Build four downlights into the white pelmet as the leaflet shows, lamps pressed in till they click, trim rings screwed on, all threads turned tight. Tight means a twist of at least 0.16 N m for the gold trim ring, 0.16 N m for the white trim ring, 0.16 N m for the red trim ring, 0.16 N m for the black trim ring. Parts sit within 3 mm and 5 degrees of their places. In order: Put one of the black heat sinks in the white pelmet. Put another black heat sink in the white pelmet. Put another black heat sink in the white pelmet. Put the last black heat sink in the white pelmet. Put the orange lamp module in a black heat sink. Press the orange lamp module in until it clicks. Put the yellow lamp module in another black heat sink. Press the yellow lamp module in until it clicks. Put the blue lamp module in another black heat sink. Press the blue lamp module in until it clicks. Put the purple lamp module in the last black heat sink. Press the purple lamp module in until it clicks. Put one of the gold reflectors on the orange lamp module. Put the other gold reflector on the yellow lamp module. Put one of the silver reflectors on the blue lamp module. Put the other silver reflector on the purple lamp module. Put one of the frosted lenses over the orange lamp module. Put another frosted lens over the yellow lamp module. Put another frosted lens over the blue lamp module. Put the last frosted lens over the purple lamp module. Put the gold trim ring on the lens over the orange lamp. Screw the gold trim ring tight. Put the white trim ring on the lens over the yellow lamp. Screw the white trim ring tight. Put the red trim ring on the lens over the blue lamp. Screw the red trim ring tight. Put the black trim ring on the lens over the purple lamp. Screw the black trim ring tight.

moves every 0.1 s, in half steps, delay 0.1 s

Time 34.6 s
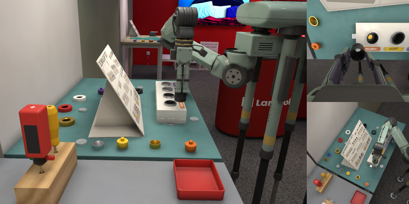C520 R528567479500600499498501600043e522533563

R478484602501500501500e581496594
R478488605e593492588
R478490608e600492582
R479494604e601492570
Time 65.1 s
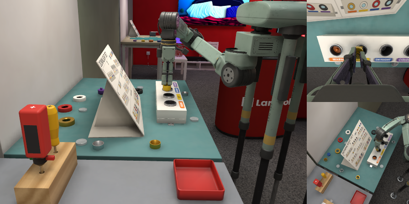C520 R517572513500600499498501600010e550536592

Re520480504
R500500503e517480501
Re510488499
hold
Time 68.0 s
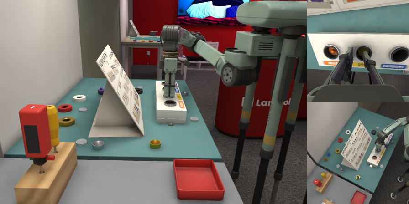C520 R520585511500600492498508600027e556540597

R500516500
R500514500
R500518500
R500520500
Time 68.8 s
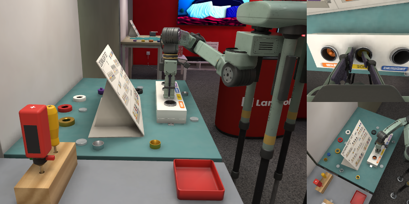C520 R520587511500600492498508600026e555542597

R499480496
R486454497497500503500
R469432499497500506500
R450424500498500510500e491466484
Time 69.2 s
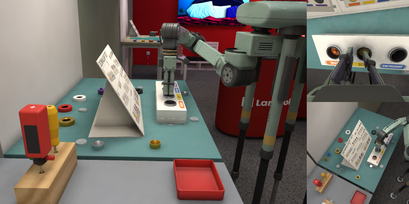C520 R518581511499600491498509600027e555541597

R436422499497500514500e489464480
R431418499497502514500e485466478
R428416499497502514500e483466475
R429420497498500515500e481466474
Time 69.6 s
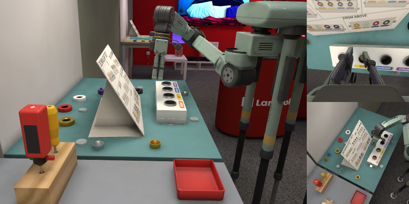C520 R506566511491599489498511599027e553534593

R429418497497500517500e480470472
R429418497497500517500e481468471
R427416497497500517500e480466467
R428418499498502515500e480466464
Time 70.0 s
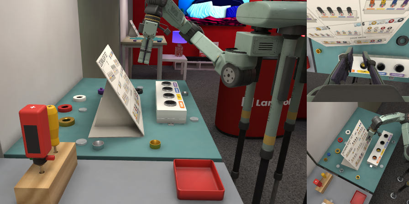C520 R490547510480597486496513599027e548527587

R431420499498502515500e480468464
R439430499497500514500e483472467
R452446498498500513500
R469466499
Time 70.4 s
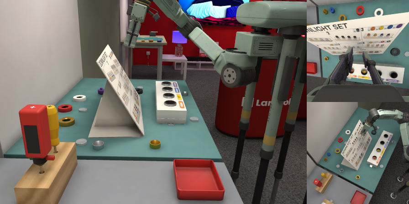C520 R477531510471595484495515599027e544520580

R480478499500502506500
R492490500
R497496500500500503500
hold
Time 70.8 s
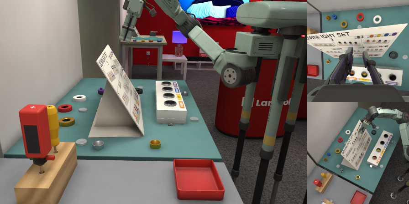C520 R473527510468594484496515599027e543518577

hold
hold
B502503500
B505509500
B508515500
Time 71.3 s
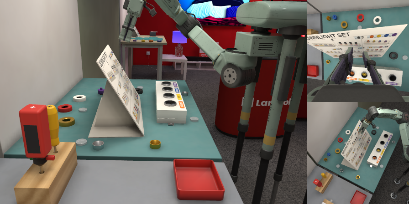C520 R473527509468593484495515599027e543518577

B511521500
B514527500
B517532500
B519536500
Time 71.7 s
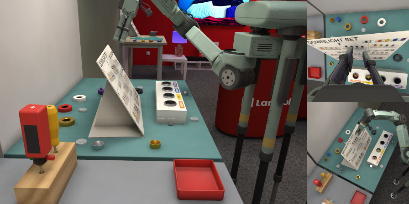C520 R468527500468593484495515599027e539518568

B520539500
B521541500
B522543501
B523544501
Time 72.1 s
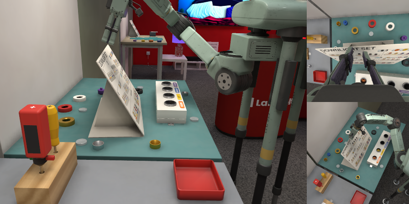C520 R460527483468593484495515599027e531518553

B523543500
B522541500
B521539500
B519536500
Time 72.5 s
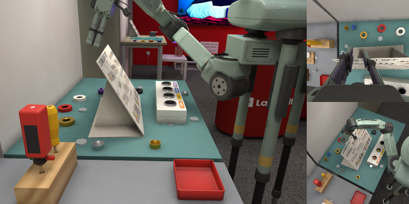C520 R451527465468593484495515599027e522518534

B517533500
B514529500
B512523500
B509516500
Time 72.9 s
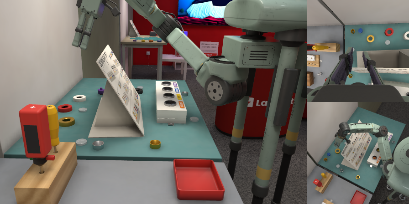C520 R444527451468593485495515599027e515518520

B506510500
hold
hold
hold
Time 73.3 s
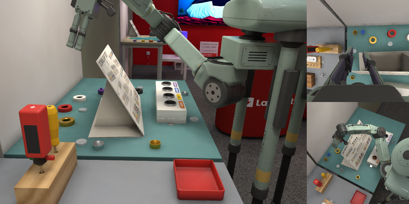C520 R442527448468593485495515599027e512518515

hold
hold
R489512500502500496500
R477526499503500494500
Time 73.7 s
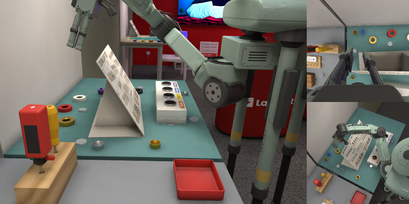C520 R442527448468593484495515599027e512518515

R463544499505500490500
R453554500506500486500
R442566499508500485500
R435574498509500483500e451518459
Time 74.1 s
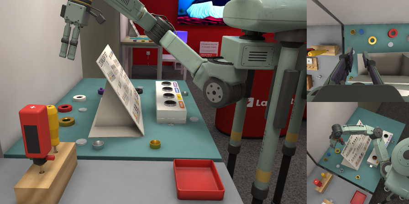C520 R434537448476596488496512599027e506521512

R434576496511500482500e449520451
R434574496511500482500e450524446
R432578497509500483500
R434574499509500483500
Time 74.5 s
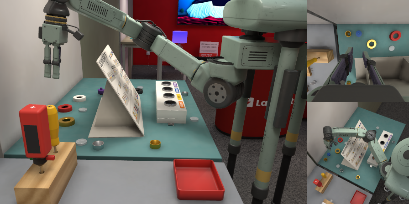C520 R420552447489599495497505600027e495526501

R445562499508500485500
R458546498506500489500
R475528499
R486514499501500499500
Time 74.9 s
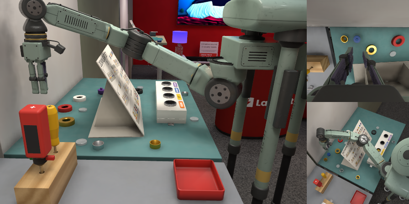C520 R410564447500600499498501600027e486532489

R493506501
hold
hold
hold
hold
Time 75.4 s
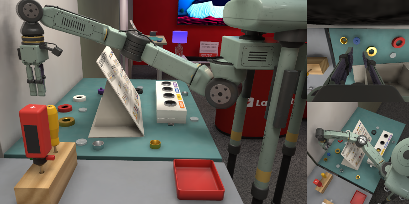C520 R409566447500600500497500600027e484533486

Re503492500
Re509478497
Re514464495
Re517458492
Re516458491
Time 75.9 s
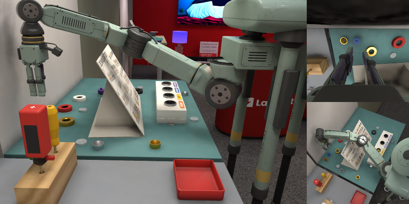C520 R409566447500600500498500600027e486529486

R500500500e516458488
Re516460485
Re516464482
hold
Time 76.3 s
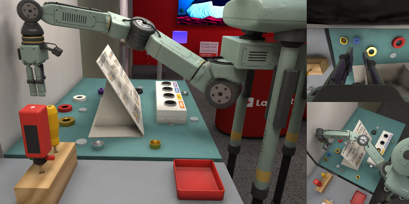C520 R409566447500600500497500600027e490521483

hold
hold
R494534497
R489568494503502500500e481540518
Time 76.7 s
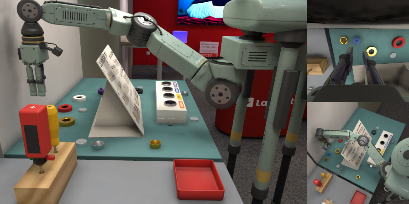C520 R409566447500600500497500600027e491518482

R486588494e472562523
R485580495e475564520
R492552497e485542514
hold
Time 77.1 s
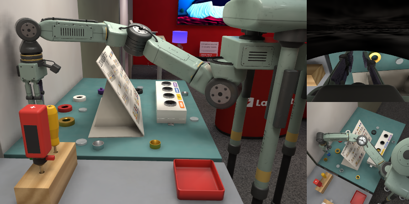C520 R406581446500600501498499600027e486529486

hold
hold
hold
R499500499e507484493
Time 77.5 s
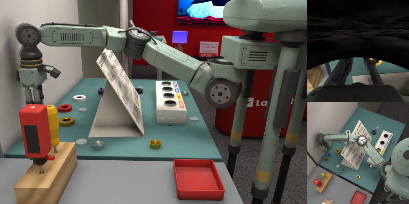C520 R406583446500600501498499600027e486531486

Re512466483
Re514460479
Re514460476
Re512464475
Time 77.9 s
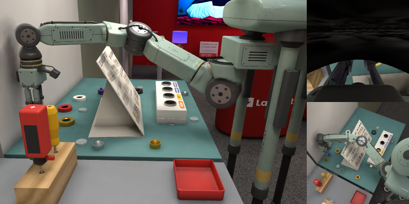C520 R406583445500600501498499600027e487525484

Re511468476
hold
hold
R500500503
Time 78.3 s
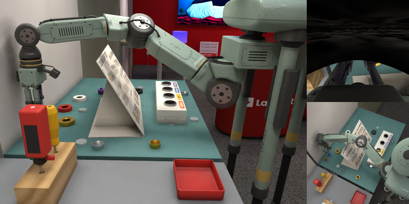C520 R406583445500600501498499600027e489519479

hold
hold
R500522500
R500542500497500500500e494522520
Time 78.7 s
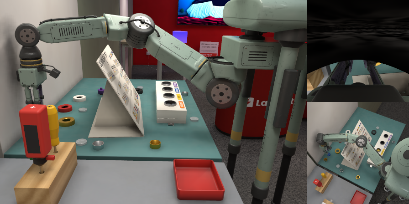C520 R406583446500600501498499600027e489519479

R500554500e490534528
R500546500e491534525
R501528499e494522514
hold
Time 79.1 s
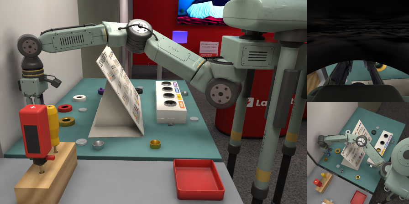C520 R406592446500600500498500600027e487525484

hold
R500500500500498500480
hold
R500502500500500500500e497508506
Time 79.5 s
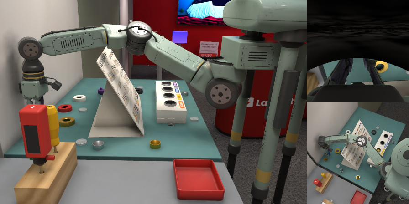C520 R406594445500600500498500600026e487526484

hold
hold
hold
hold
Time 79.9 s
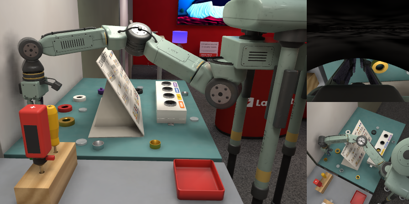C520 R406594445500600500498500600009e487527485

R500500500500500500497
hold
hold
Re497508506
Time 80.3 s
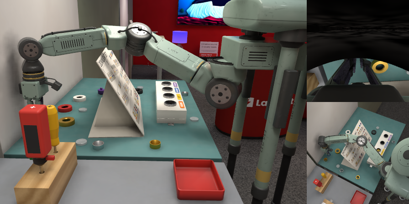C520 R406594445500600500498500600009e487527485

hold
hold
hold
R500482500e500504503
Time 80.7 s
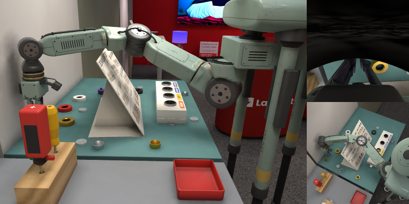C520 R406594445500600500498500600009e487528486

R502464496e500506503
R505444485e499504499
R508434471e495504491
R516436447e491504481
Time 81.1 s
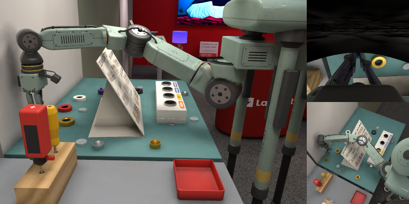C520 R406585443500600499498501600009e486529486

R524446429500502500500e490506474
R537450431498502504500e502494493
R549446449497500508500e513486520
R556432484494500514500e525488553
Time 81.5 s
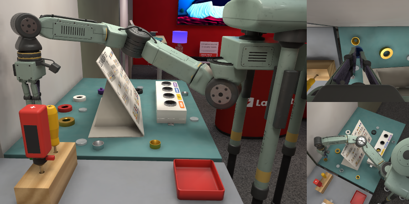C520 R412574430498600499499501600009e485529483

R556422513492500515500e536488571
R555416533491500517500e545482575
R554416537490500515500e543490570
R552416539491500514500e544492563
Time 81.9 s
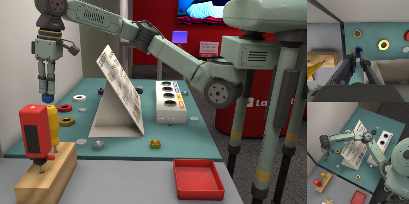C520 R424557433486599494498506600009e492525496

R549416541492500515500
R551416540492498515500
R554414540492498515500
R552416539492500515500e556478543
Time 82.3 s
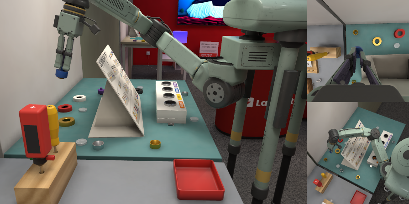C520 R435540441474596487497512599009e502523508

R550420539492500515500e555478539
R543430534492500512500e548484532
R534442528494498508500e537488523
R522464518497498506500e522494512
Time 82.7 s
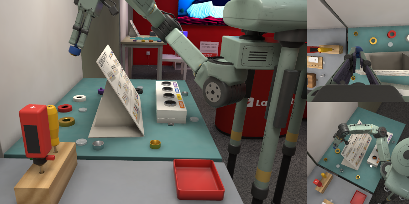C520 R444524449464592482495517598009e513519517

R512478510498500504500
R507490505
hold
hold
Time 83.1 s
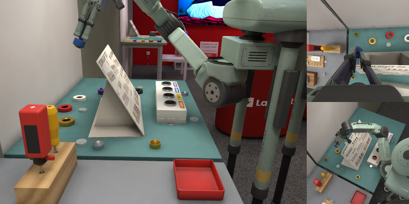C520 R447520451462590481494518598009e517518519

hold
B499498500
B497494500
B494488500
B490482500
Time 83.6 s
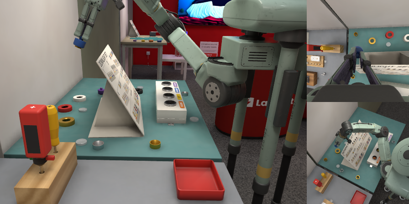C520 R447520451462591481494518598009e517518519

B486476500
B484471500
B482466500
B480463499
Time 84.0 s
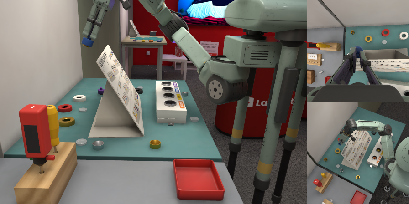C520 R452520461462591481494518598009e522518529

B478461499
B476458500
B476456500
B476457500
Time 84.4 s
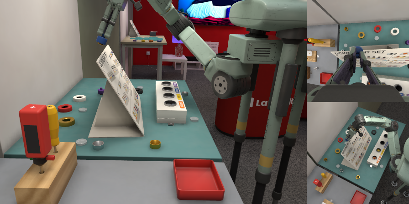C520 R459520475462591481495518598009e531518545

B477458499
B478460500
B479461500
B480464500
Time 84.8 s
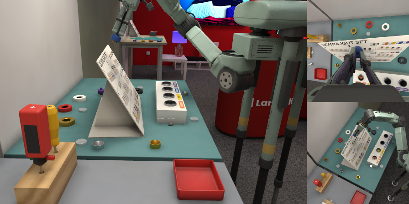C520 R470520496462590481495518598009e540518563

B483469499
B486474500
B489480500
B492486500
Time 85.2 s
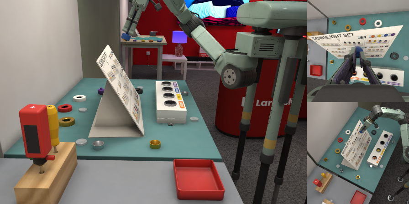C520 R477520509462590481495518598009e547518577

B495492500
hold
hold
hold
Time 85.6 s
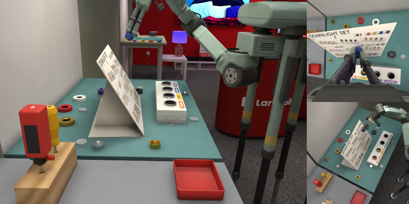C520 R480520513462590481495518598009e550518581

hold
hold
R510514507502500496500
R522530515503500494500
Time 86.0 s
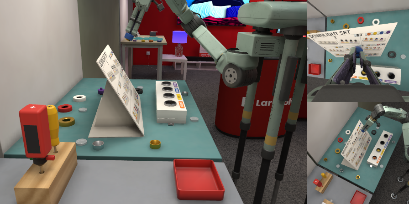C520 R479520513462591481495518598009e550518581

R533546524505500490500
R543558531506500486500
R552574539508500485500e528532539
R558582542508500482500e537534542
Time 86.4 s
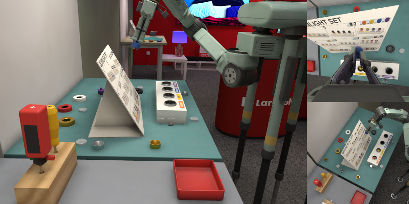C520 R487531519469594485496514599009e552522586

R562584543509500481500
R561584545509500481500
R561586545509498481500e540538537
R561586545509498478500e560512532
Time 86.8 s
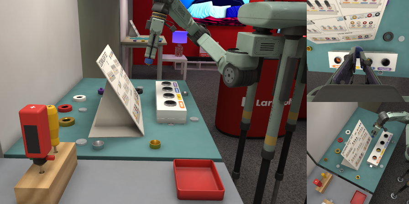C520 R500549528481598491497509600009e560530595

R563584545509500478500e560508526
R562582543509500481500e556520528
R552570536506500483500e544520521
R540554528506500486500e546490509
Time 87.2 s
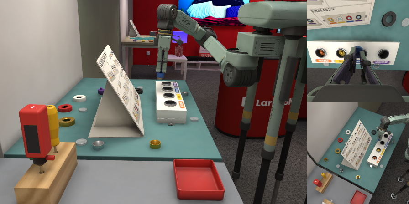C520 R512566537494600497498503600009e571535601

R525532518e534482501
R511516509502500496500
R504506504
R501502501501500499500
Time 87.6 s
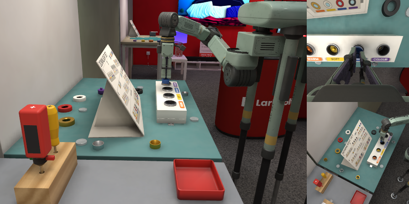C520 R517572540500600499498501600009e578534603

hold
hold
hold
R507510502
R514520501
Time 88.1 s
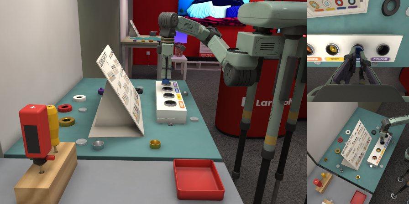C520 R517572540500600500498500600009e578533603

R514526501
R508524500
R503524500
R501524499
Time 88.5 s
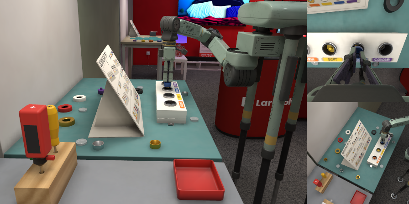C520 R519577540500600500498500600009e580536604

R500526500
R500528500
R500524500
R500516500
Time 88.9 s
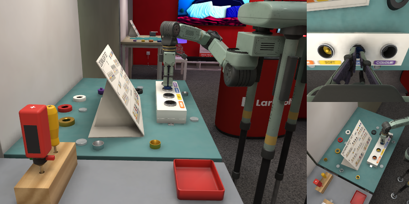C520 R519583540500600500498500600009e580539605

hold
hold
hold
R500500500500500500509
